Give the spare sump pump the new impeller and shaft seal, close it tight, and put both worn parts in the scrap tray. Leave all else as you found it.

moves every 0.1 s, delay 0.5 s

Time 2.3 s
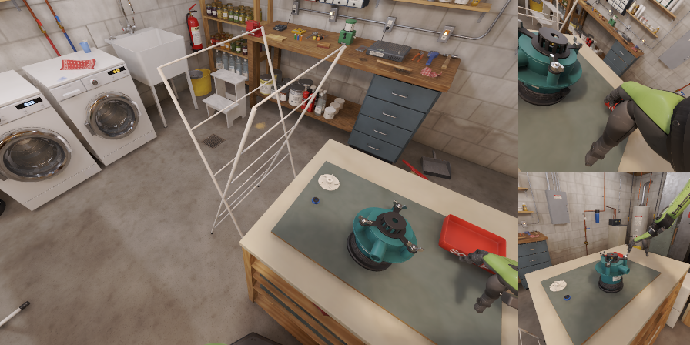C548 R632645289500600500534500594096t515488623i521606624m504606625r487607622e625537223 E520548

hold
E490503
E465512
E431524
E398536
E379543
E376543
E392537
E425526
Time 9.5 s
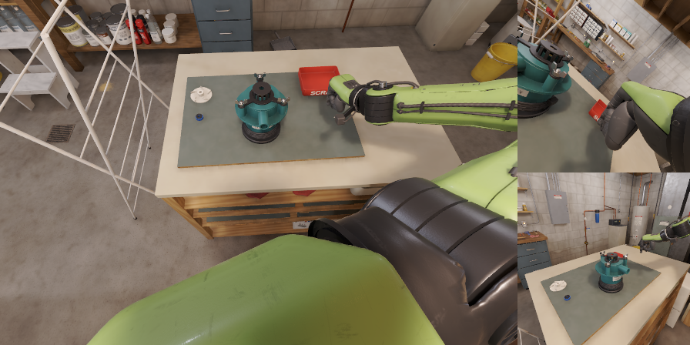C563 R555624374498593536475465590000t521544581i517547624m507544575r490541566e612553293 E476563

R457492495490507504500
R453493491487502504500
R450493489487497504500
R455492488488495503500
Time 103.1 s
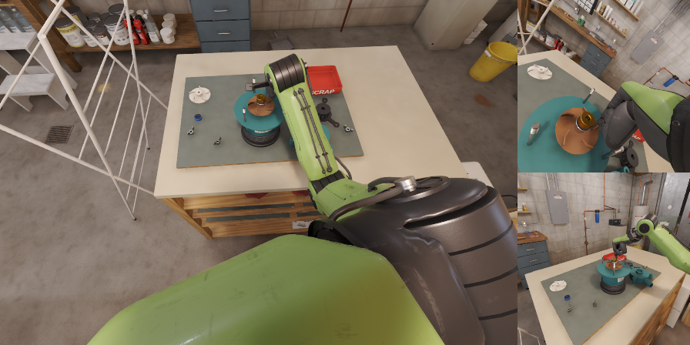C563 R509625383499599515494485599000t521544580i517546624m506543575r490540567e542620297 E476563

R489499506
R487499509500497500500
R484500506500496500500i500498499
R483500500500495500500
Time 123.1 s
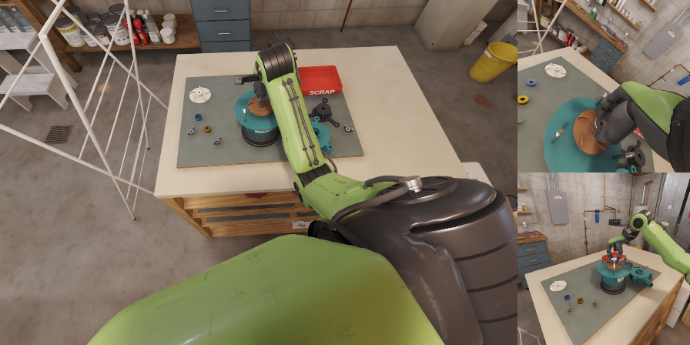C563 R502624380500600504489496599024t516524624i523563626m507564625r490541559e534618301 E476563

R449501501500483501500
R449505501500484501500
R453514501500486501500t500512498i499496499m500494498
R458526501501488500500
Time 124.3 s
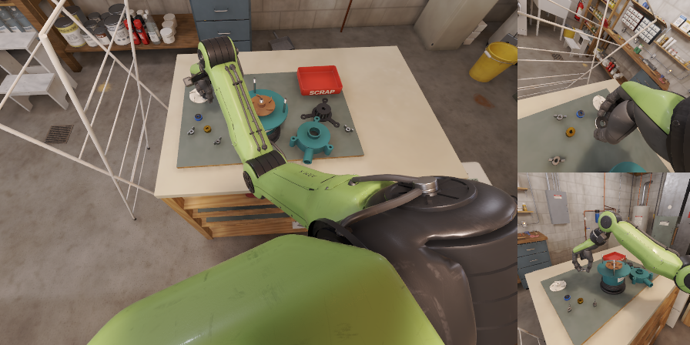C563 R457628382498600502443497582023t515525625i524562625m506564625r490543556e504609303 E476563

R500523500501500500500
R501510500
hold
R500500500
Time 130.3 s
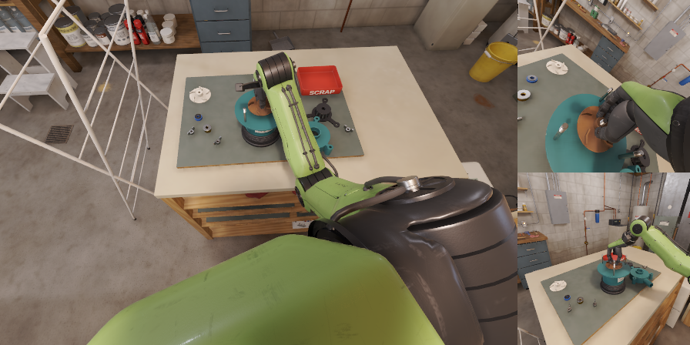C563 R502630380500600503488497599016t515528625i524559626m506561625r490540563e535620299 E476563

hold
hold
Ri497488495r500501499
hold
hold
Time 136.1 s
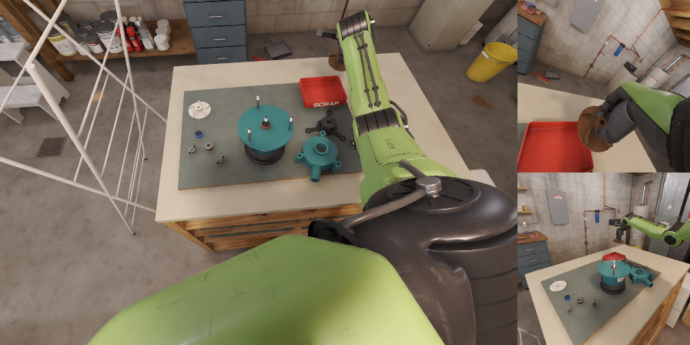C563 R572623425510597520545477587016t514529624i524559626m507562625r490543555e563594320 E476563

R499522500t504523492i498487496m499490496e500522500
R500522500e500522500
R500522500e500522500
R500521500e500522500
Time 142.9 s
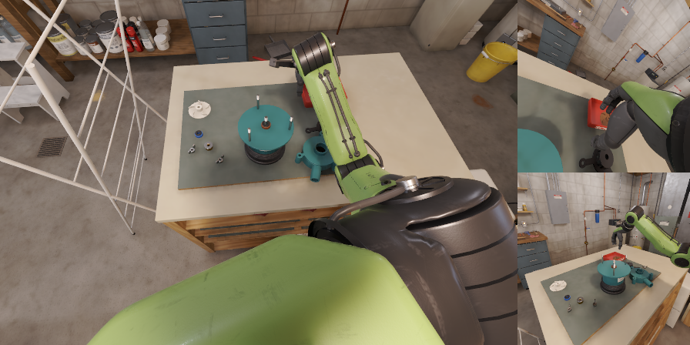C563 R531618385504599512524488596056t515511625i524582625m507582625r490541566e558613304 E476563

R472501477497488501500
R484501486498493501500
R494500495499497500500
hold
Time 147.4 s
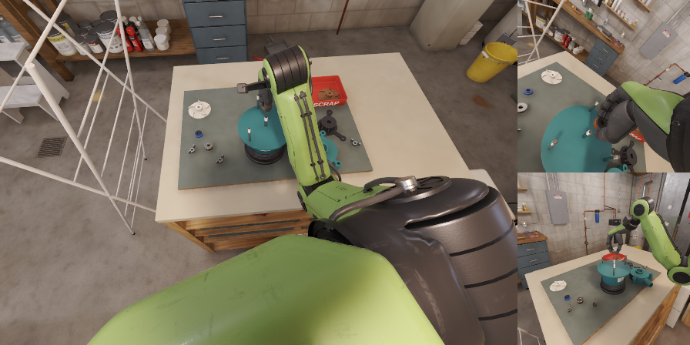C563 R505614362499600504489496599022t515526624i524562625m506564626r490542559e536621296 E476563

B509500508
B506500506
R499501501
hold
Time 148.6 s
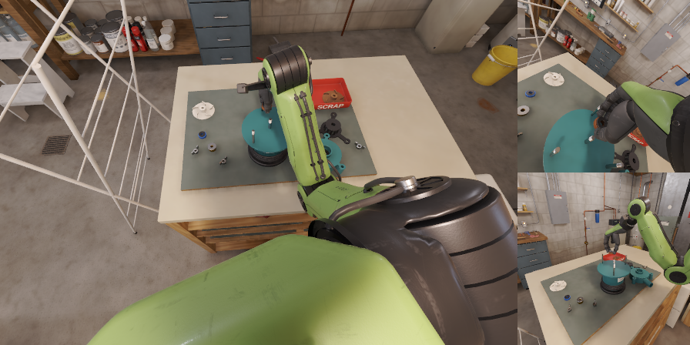C563 R505614362500600503489497599022t515526624i524562625m506564626r490542559e536621296 E476563

R508501510501504500500
R519501520502509499500
R529501530503513499500
R533501535504514499500
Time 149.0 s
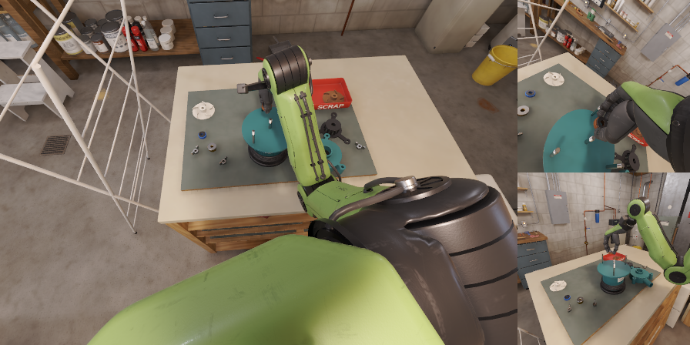C563 R505614362500600503488496599022t515526624i524562625m506564626r490542559e536621296 E476563

R536502538505514499500
R536505538505513499500t499507499m500495498
R535512537504511499500t499508499i499496499
R534520535504509499500t499509498
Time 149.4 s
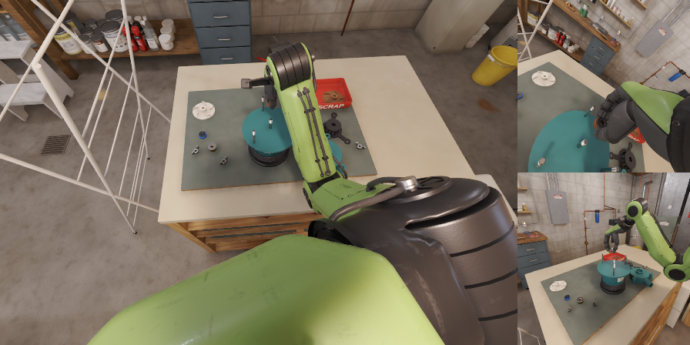C563 R510615367501600505497495600022t515526624i524562625m506564626r490542559e540620298 E476563

R532527533504507499500t500509498m500494498r500500499
R531532531504505500500
R530534530504504500500
R529535529503503500500
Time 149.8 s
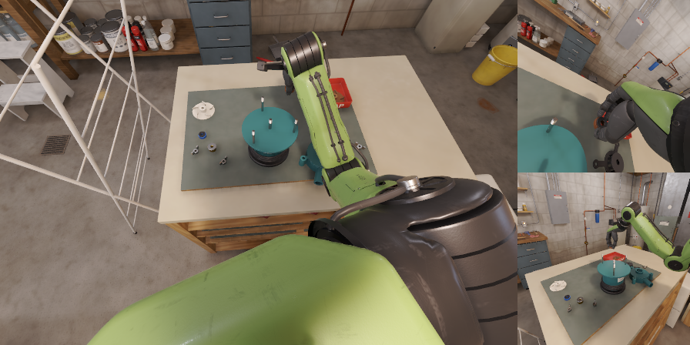C563 R525616383503599511516489598022t515526625i524562625m506564626r490542559e550615303 E476563

R529535529503502499500
R529534530503501499500
R529533529503500500500
R527532528503500500500
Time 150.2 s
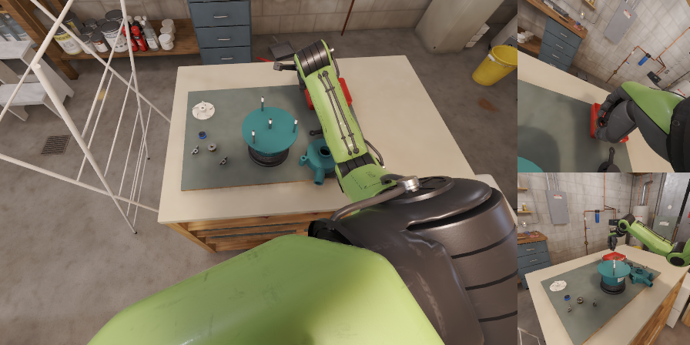C563 R538628397505599515525484595021t514526625i524562625m507564626r490542558e558613304 E476563

R523527524503500500500
R518521518
R510511509
R504504503
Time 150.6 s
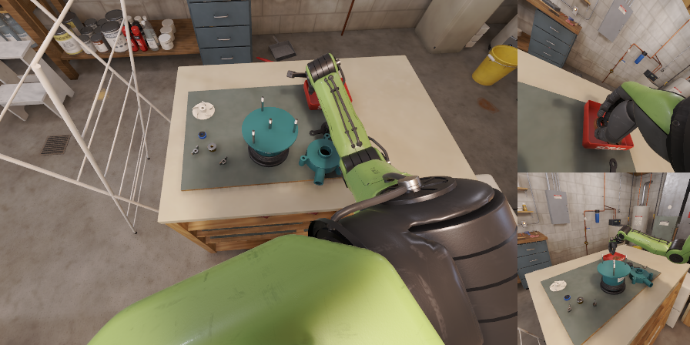C563 R550642410506598518528481594021t514526625i524562625m507564626r490542558e560610306 E476563

Rt502508499m499495498
R500499499t502507499i500498500
Rr500500501
R500501500t500507498
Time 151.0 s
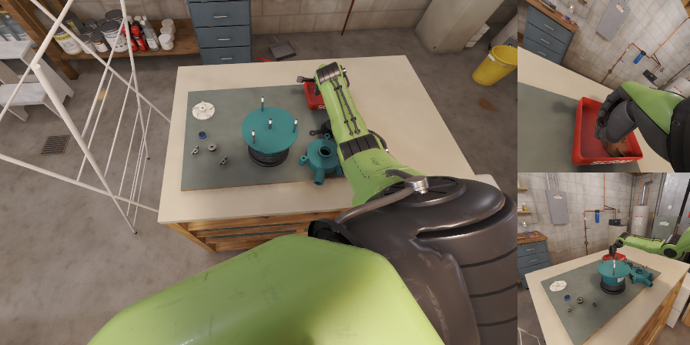C563 R558653419506598521528478593021t514526625i524562625m507564626r490542558e558606312 E476563

R500508500501499500500
R500516500501498500500
R500521500500497500500
R500519501
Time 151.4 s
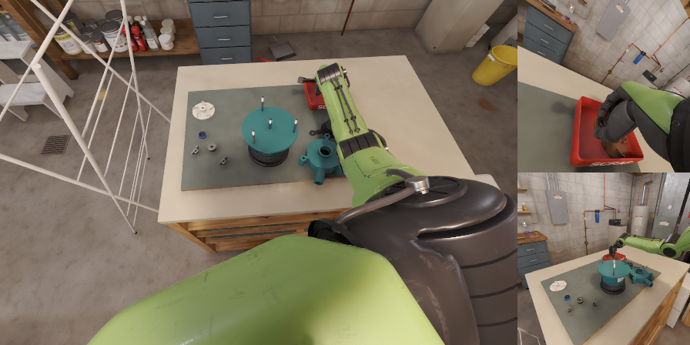C563 R559653419506598521528478593022t516526625i524562626m506564625r490542558e557605313 E476563

R500515500500498500500
R500511499
hold
hold
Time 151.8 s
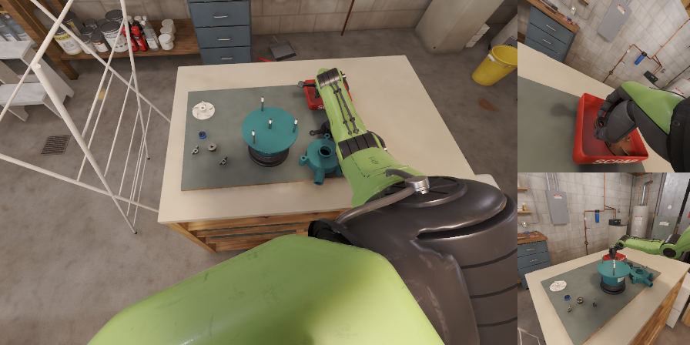C563 R559658420506597522526477594022t516526625i524562626m506564625r490542559e557606313 E476563

R500501500t499505499m500497499
Rt500502500i500499500m500499500
Rt500499500i500501500m500501500
R500500500t500498500i500502500m500502500
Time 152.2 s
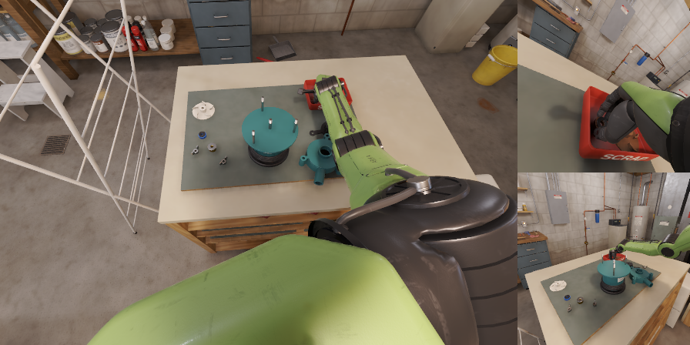C563 R559664420505597522524477594022t516526625i524562626m506564625r490542559e555605314 E476563

R500495500t500496500i500503500m500503500
R500489500500501500500t500495500i500504500m500504500
R501482500500502500500t500489500i500514500m500511500r500499503
R498478499500502500500i500514500m500511500r500499505
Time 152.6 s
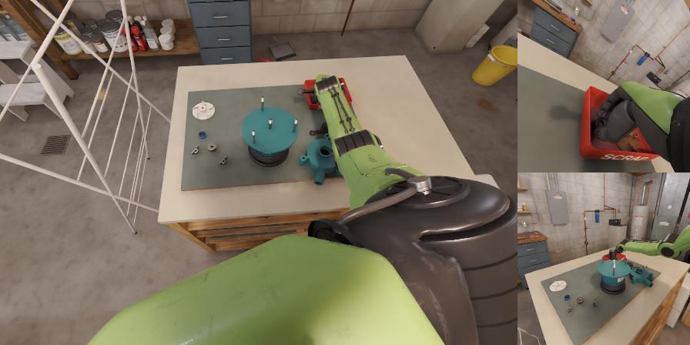C563 R559664420505597522524477594022t515526625i524563626m506565626r490542559e555605314 E476563

R489474495t500494500i500510499m500508499r500499505
R478472491499499500500r500499504
R466472486498496499500
R458474483498494500500
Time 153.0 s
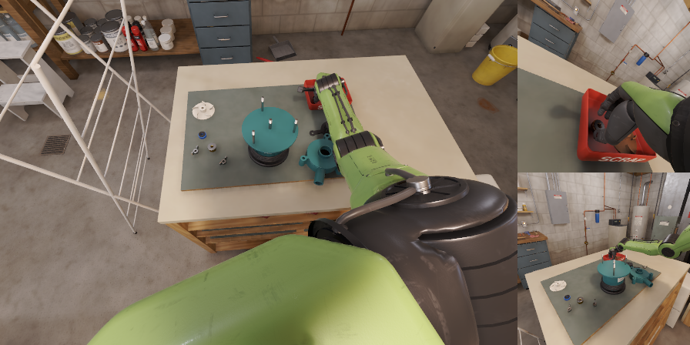C563 R559661420506597522525477594031t515522625i524567626m506569626r490542559e555605314 E476563

R454475482498493500500
R453475482498492500500
R453475483497491500500
R453475483497491500500
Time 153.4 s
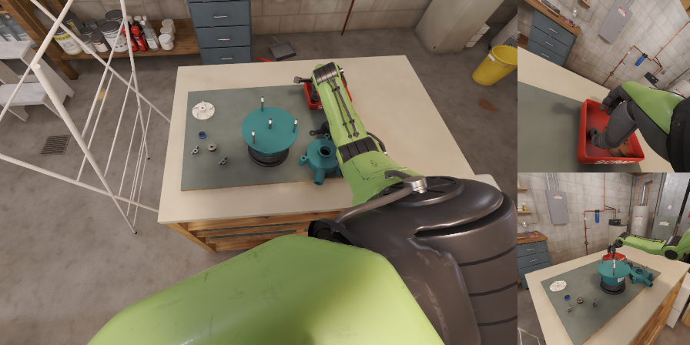C563 R553650417506598521525478594050t515514625i524579625m506579625r490540565e557607311 E476563

R453475483497490500500
R453476482498489500500
R451481481497488500500
R449487480497487500500
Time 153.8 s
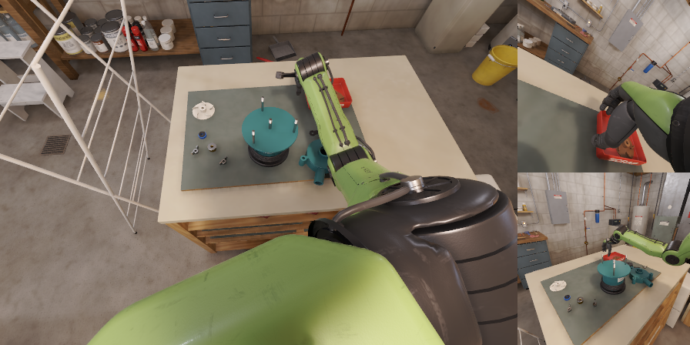C563 R534639409504598519515481597050t515514625i524580625m506579625r490540565e553611308 E476563

R448493480497486500500
R448498480497485500500
R448500480497484500500
R448502480497484500500
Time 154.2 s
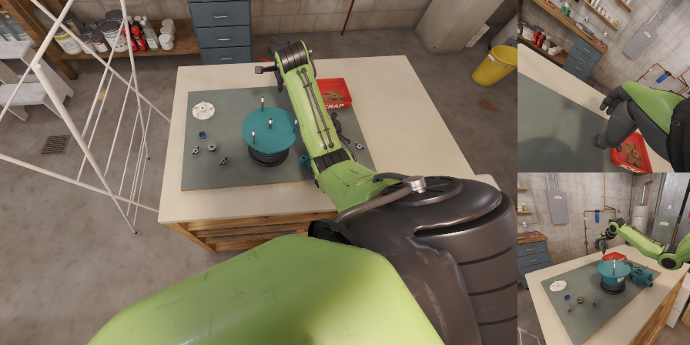C563 R515629402502599516500484599050t515514625i524580625m506579625r490540566e544613308 E476563

R449509480497484500500
R452518481497485500500
R455528482498486500500
R460534484498487500500
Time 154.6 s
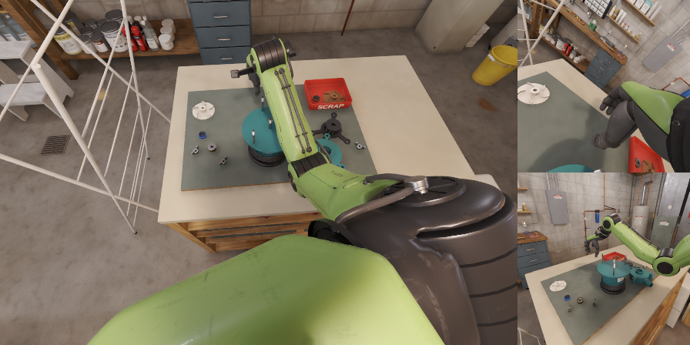C563 R494626393499599512479488597050t515514625i524580625m506579625r490540566e530615306 E476563

R462538485498488500500
R463539485499489500500
R464539485499490500500
R466538486499490499500
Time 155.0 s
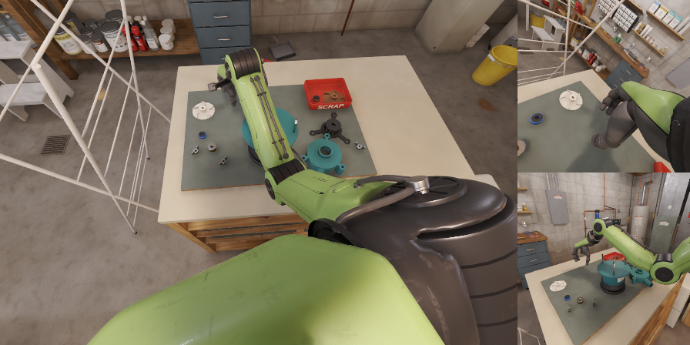C563 R474631385497600507458492590050t515514625i524580625m506579625r490540566e517615302 E476563

R470533488499492499500
R477526491499494500500
R487515494
R496505497500499500500
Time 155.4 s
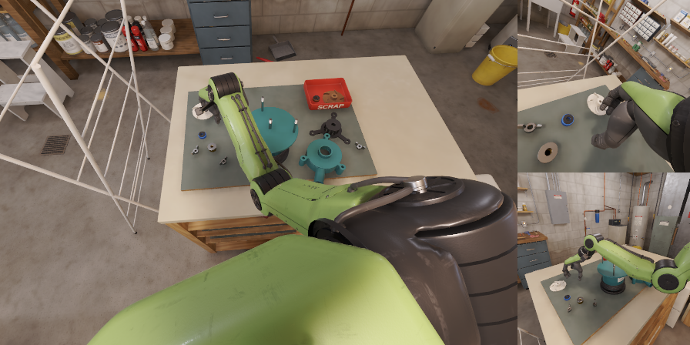C563 R458647379497600505443495582050t515514625i524580625m506579625r490540566e508616296 E476563

hold
R500500500
hold
hold
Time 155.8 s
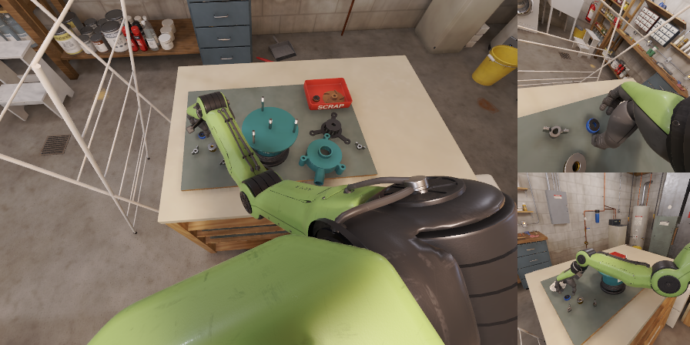C563 R447660374498600503435497576050t515514625i524580625m506579625r490540566e503615294 E476563

hold
hold
R500499500
R500499500
R500499500
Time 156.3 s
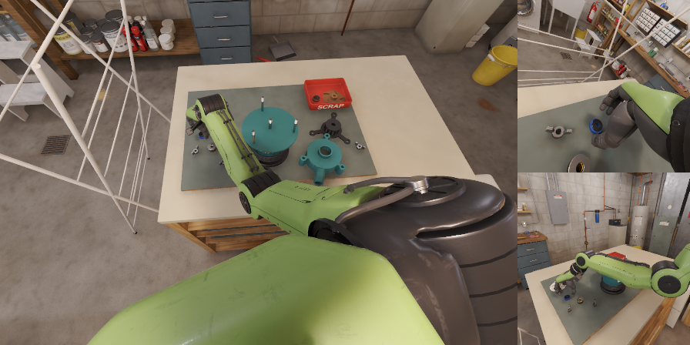C563 R446661374498600503434497575050t515514625i524580625m506579625r490540566e502614293 E476563

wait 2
R499506501499500499500t500505500i499496500m501496500
R499511503t500506500i499495500
R499511503499500499500t500506500i500495500m500495500
R499509501499500499500t500505500i500495500m500495500
R500506500t500504500i500496500m500496500
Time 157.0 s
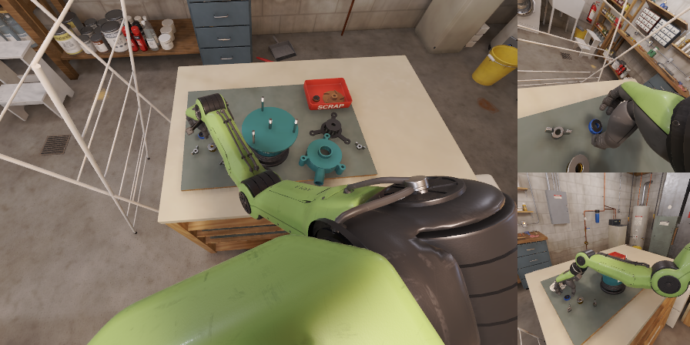C563 R446660374498600503434497575050t515514625i524580625m506579625r490540566e502614293 E476563

R500504500t500504500i500496500m500496500
R500502500t500505500i500496500m500496500
R500502500t500505500i500496500m500496500
Rt500505499i500496500m500496500
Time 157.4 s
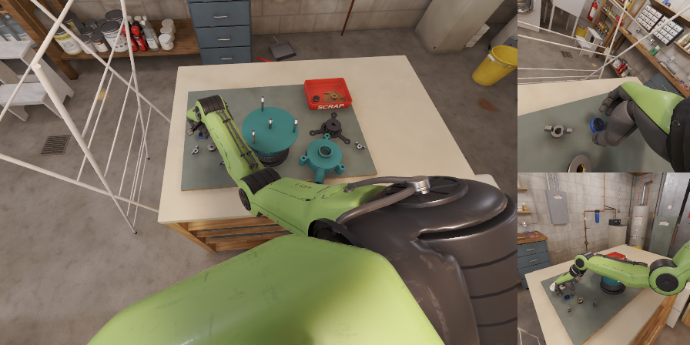C563 R446664375499600501434498575041t515519625i523575625m507575625r490540566e502613295 E476563

R500502500t500506499i500496500m500496500
Ri500496500m500496500
Rt500502500i500499500m499500500
Rt500507498i500499499m500499499r500500499
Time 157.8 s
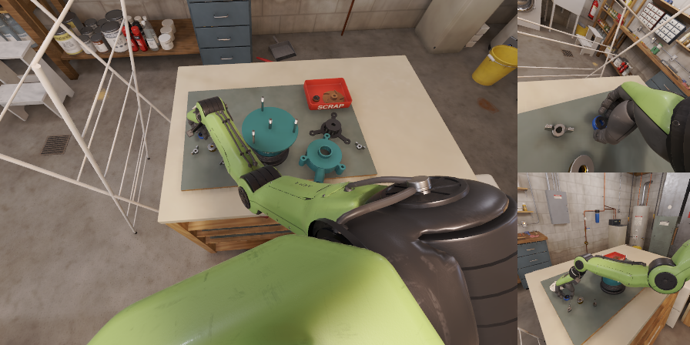C563 R446666375500600501434499575030t515524625i524570625m506569625r490540566e502613296 E476563

Rt500509498i500498499m500498499r500500497
Ri499497499m500497499
Rr500500497
Rr500500497
hold
Rr500501497
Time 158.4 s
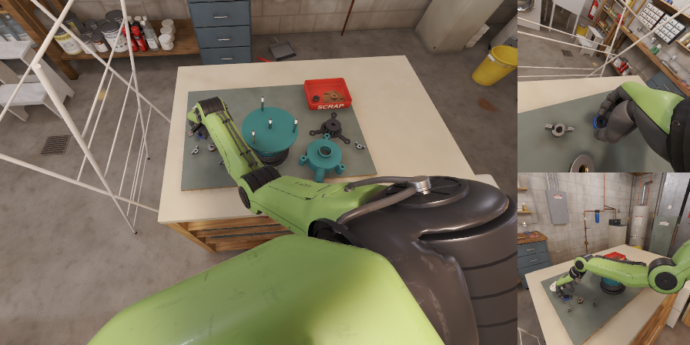C563 R446666375500600501434499575025t515526625i524566625m506566625r490540565e502613296 E476563

hold
hold
Rr500501499
hold
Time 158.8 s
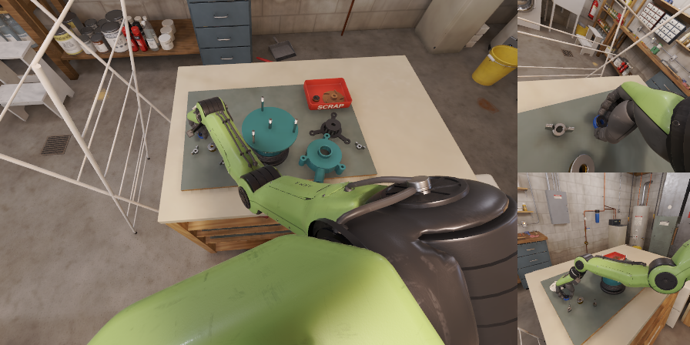C563 R446666375500600501434499575023t515527624i523566625m506565625r490540561e502613296 E476563

hold
R500497500
R500492500
R499485500500499500500
R500480499
R506472498500500500500t500506499
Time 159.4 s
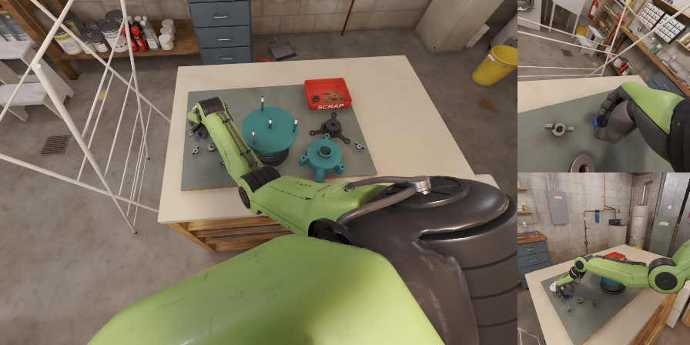C563 R446666375500600501434499575024t515527624i523566625m506565625r490542558e502613296 E476563

R513467497500502500500t500505499i500498500
R521463495500504501500r500500501
R526460494500505501500t500506499
R529459493499505500500i500497499
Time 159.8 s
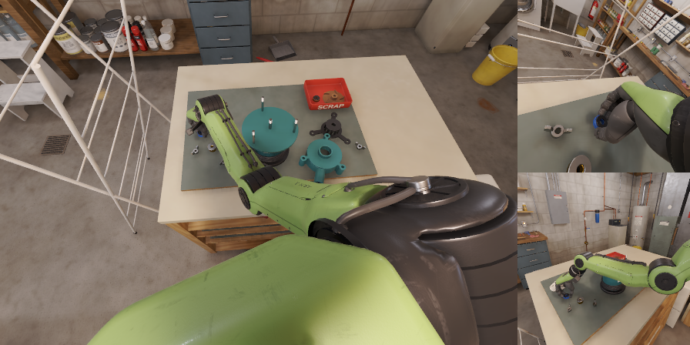C563 R446663375500600501434499575023t515527624i523566625m506566625r490542558e502613295 E476563

R530459493499506500500t500508498i500496499m500496499
R530460493500507500500r500500499
R531460493500507500500
R532460492500508500500
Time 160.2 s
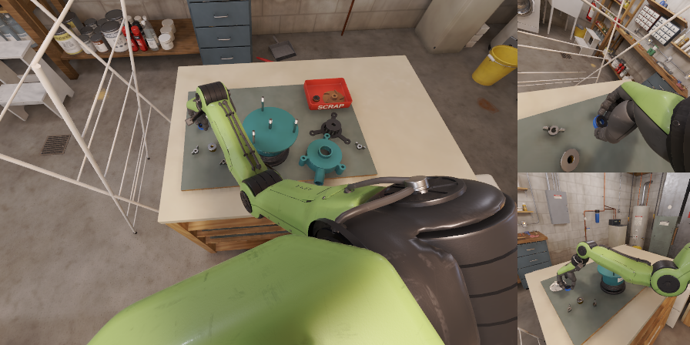C563 R451649374499600501436499577023t515527624i524566625m506566625r490542558e503615293 E476563

R534463492500510500500
R539472491500512500500
R544481490500514499500
R547491489500516499500
